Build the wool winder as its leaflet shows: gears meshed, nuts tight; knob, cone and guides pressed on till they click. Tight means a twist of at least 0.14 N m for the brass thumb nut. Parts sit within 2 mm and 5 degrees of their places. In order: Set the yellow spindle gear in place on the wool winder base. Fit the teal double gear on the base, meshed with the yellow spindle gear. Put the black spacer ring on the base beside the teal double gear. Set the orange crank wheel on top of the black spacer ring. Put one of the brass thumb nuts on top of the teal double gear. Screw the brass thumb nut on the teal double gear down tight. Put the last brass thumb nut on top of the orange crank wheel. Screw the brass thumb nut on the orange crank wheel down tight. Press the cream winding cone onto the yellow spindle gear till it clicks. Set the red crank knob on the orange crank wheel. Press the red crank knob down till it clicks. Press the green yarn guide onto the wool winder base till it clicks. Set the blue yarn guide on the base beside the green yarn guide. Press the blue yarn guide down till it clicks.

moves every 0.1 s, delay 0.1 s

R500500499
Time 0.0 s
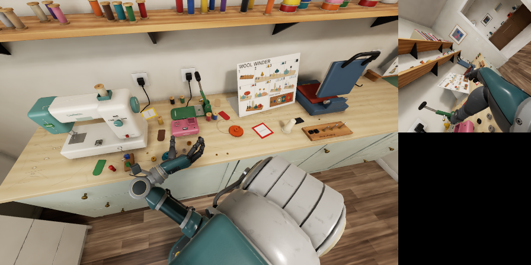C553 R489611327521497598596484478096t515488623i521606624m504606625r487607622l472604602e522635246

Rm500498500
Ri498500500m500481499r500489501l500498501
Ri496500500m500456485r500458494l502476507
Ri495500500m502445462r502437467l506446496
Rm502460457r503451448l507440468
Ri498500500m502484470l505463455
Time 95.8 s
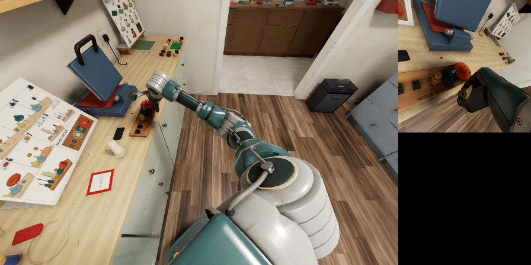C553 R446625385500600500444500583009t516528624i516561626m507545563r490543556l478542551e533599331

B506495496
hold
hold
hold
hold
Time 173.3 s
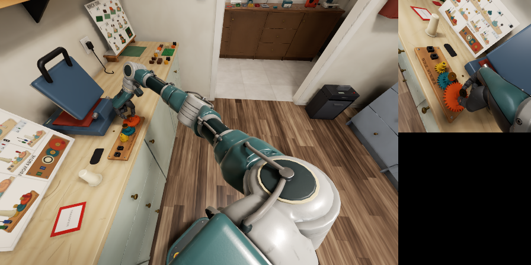C553 R416625371500600500411500455008t515530624i515563626m506544567r490540560l479540554e498581334

R501501499500504500500m500500497r500501497l500501498
R501501499500519500500i504479492m500500497l500501498e520512503
R501501498500536500500
R502500498500545500500i501479492m500501498r499501499l500501499
R501500498500547500500t505519494
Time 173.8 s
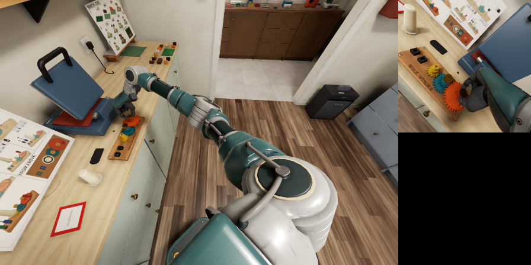C553 R416625371500600500400500496007t512531624i518563626m507544563r490541557l478541551e510588335

R501500499500549500500
R501500499500550501500
R501501498500550501500t504519494r500501499
R501500498500551500500
R501500498500551499500
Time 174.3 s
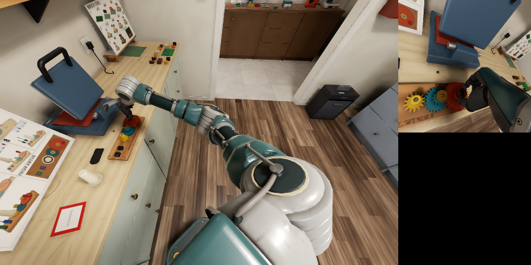C553 R416625371500600499434500575008t516531624i515563626m507545562r490543556l478542551e511594332

R501501498500551499500
R501501498500551500500
R501501498500551499500
R500501498500551499500e451485482
R500501498500551499500
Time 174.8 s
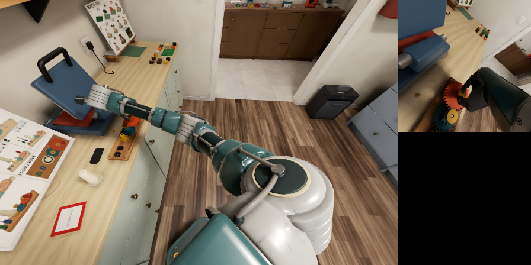C553 R416625372499600499520501598008t517530624i515563625m507545562r490543556l478542551e491592324

R500501498500545499500
R500501497500537499500
R500501497500531499500e464463486
R500501497500525499500
R501501498500513500500
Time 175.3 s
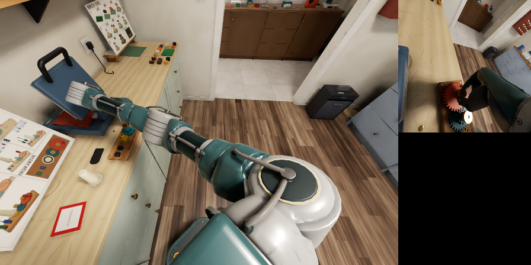C553 R416625372500600500576500565008t516530624i515562625m507545562r490543556l478542551e471577316

hold
Rt501520493
R501501497500500500500
hold
hold
R500501498499500500500t501511497i502489497
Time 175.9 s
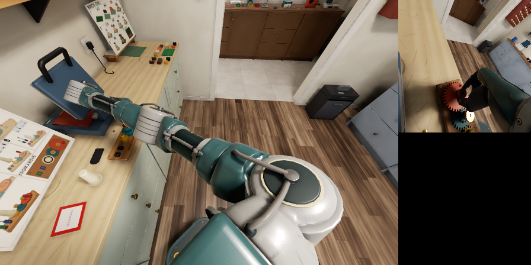C553 R416625371500600501578500562008t516530624i515562625m507545562r490543556l478542551e470576315

Rt500501500i500499500
R500501498500497500500t500499500i500501500e501498504
R499501498500492500500t500499500i499501500e509505508
R500500499500482500500t500498500i500501500
R500499498500472500500t500497500i500502500
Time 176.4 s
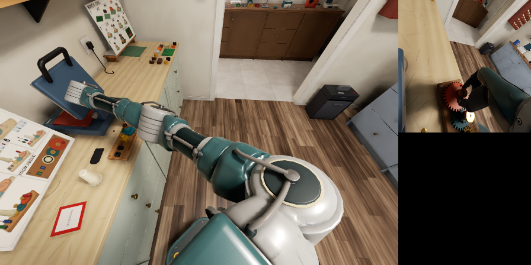C553 R416626372500600500570500571012t515528624i515566626m507545562r490543556l478542551e474578318

R501499498500467500500t500496500i500504499m500500502r500498502l500499501
R501499498500460500500i500504499m500499507r500498506l501498505
R501499498500451501500m500499506r500500505l500499504e550517524
R501499499500446501500i500501500m500500506r500500503l501498504
R501499499501444500500i500499500m500500502r500500502l501498503
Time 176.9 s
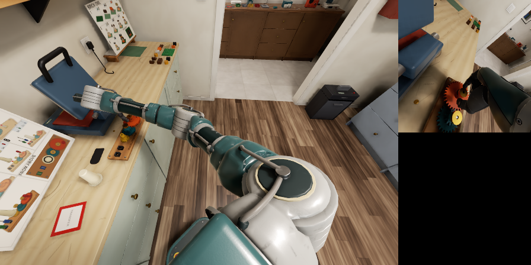C553 R416626371500600499499501600017t515525624i515570625m507544569r490541561l478540555e498589330

R500499499501444500500m500500502r500500502l501499503
R500499499500444501500m500500502r500500502
R500498499500446501500r500500502
R499498499500449501500m500500502r500500502l500500502
R499498500500451501500m500500502
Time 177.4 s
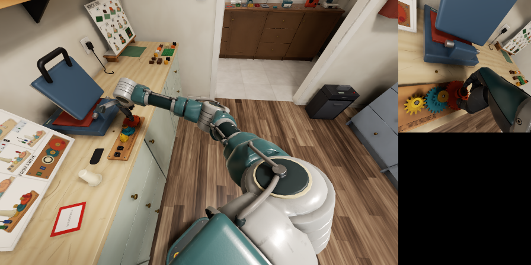C553 R416626371501600500416501554017t515525624i515570625m507544572r490541564l479539559e515588336

R499498500500452501500r500499501
R500498501500453501500m499500502r500499501
R499498500499453501500
R499499499499453500500t500501500m500500501
R499499498500463501500t500505500i500496500
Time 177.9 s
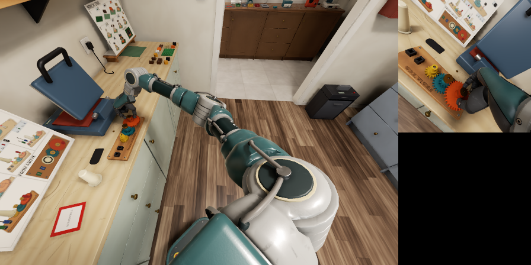C553 R416626371501600500404501471017t515525624i515569625m506543574r490540566l479539560e505582336

R500499498501479501500
R501499498501494500500t500505500i500496500
R501498499500503500500t499499500i500496500
R501500499500518499500i500496500
R501500499500535499500t501506499i501495499m500500499l500500499
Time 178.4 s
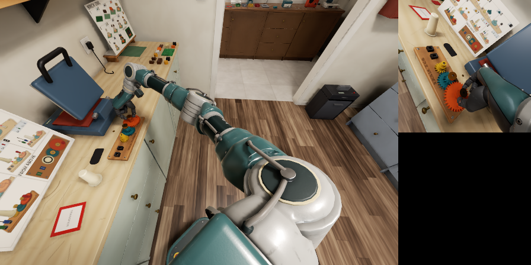C553 R416626371500600500407500464012t515527625i515565626m507543574r490540566l479539560e503581336

R501500498500544500500t501514496i502489496m500500497r500500497l501500497
R501499499500546501500t502520494i503483494
R500499499500546501500i503481493m500500497r500500497l501501497
R500499499500547501500t502518494m500500497r500500497l501501497
R500499499500549500500m500500497
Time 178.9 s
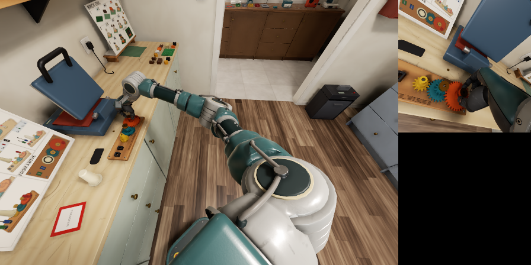C553 R416626371500600500410500543008t515531624i517564625m507544570r490540562l479539556e516587337

R500499499500552500500m500500497r500500497l500500498
R500499499500555500500m500500497r500501497l500500498
R500499499500556500500
R500499499500557500500m500500497r500501498l500501498
R500499499500557500500
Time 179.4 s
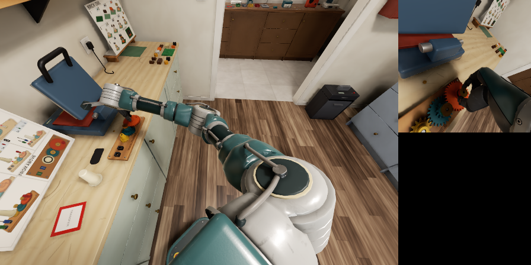C553 R416626371499600499486501599008t515530624i517564625m507544566r490541558l479540553e501591330

R500499499500557499500
R500499499500551499500m500501498r500501499l500501499
R500499498500540499500
R501499498500532499500
R501500498500529499500t503519494r499501499e463465481
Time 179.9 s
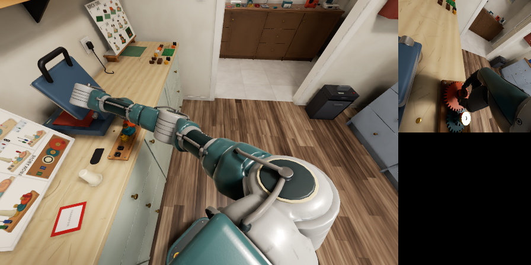C553 R416626371500600500564501577009t515530624i517563625m507545563r490542557l478541551e477582319

R501499497500521500500
R501499497500510500500
hold
hold
R501499498t502518494i501483494
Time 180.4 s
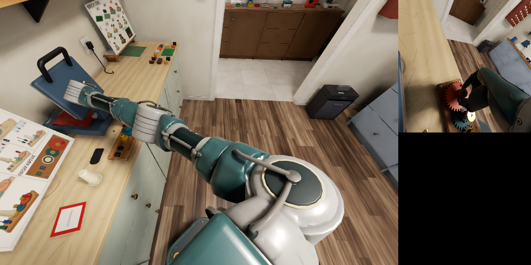C553 R416626371500600500578500562009t516530624i517564625m507545563r490542556l478541551e469574315

Rt501509498i500492498
Rt499500500i501500500
R501499498500497500500t500499500i501501500e503497504
R501499498500493500500t500498500i501501500
R501499499500482501500t500498500i500501500
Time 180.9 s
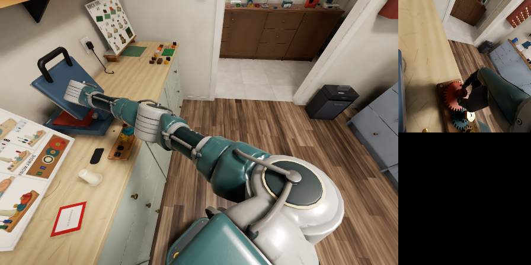C553 R416626372500600500575500566012t516528624i517566625m507545563r490542556l478541551e472574317

R501500499500472501500
R502500498501467500500i500501500
R501499498501460500500t500497500m500499504r500500503l500500502
R500499498500451500500i499501500m500498507r500499504l500499503e548512525
R501499498500446500500i499501500m500499508r501497504l501497504
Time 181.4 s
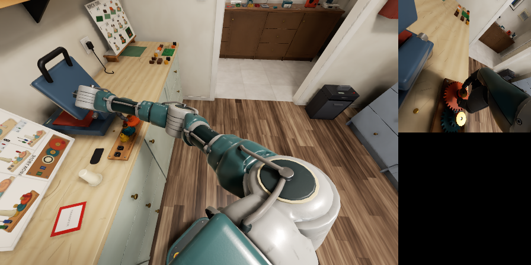C553 R416626371500600500519500598015t516525624i517568625m507543567r490542559l478541553e493585330

R501499499500444500500i499501500m500500506r500499505l501498505
R500499499500444500500i499501500m500501504r500499505l500500503
R499499499500444501500r500500504l500500503
R499499499500447501500m499500502
R500498500500450501500r500500501
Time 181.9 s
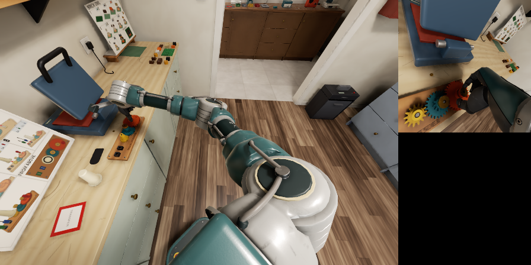C553 R416626371501600500427501568016t516525624i515569625m506543573r490540565l478539558e514586337

R500498500500453501500m500500501r500500501l501500501
R500498500500455501500
R499498500500455501500l500500501
R499499500499455501500
R499499500500454501500
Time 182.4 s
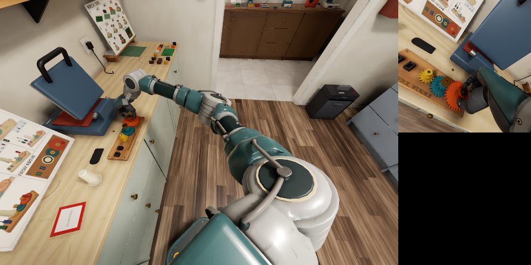C553 R416626371501600500400501492016t516525624i515569625m507543574r490540566l479539560e511582338

R499499499500460501500t500505500i500496500
R499499497500475501500
R501499497500490500500i500496500
R502499498501500500500t499499500i500496500
R501499499501513500500t500503499i500497499
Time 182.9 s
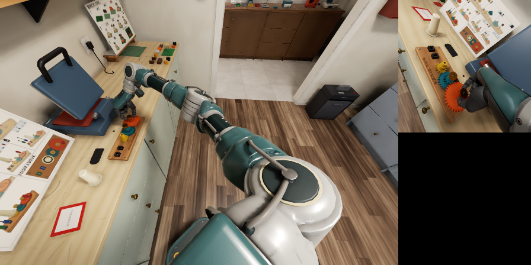C553 R416626371499600500411499455011t515528624i515566626m507543574r490540566l478539560e501578336

R500499500500529499500t500510497i501491497m500500497r500500498l501501498
R501499499500541500500t501517495i502485495r500500497
R501499498500545500500t502518495i503482494m500500497r500500497l501500497
R501499498500546501500m500500497r500500497l500500498
R500499498500546501500m500500497r500500497l500500498
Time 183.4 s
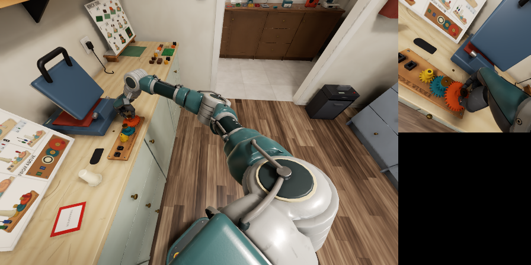C553 R416626371500600500402500521007t514531624i516564625m507544571r490540563l479539557e516584338

R500499498500547500500m500500497r500500497l500500498
R500499498499548500500t503515495m500500497r500500497l501501498
R500499498499552500500
R500499499500555500500m500500497r500501497l500501498
R499499499500557499500
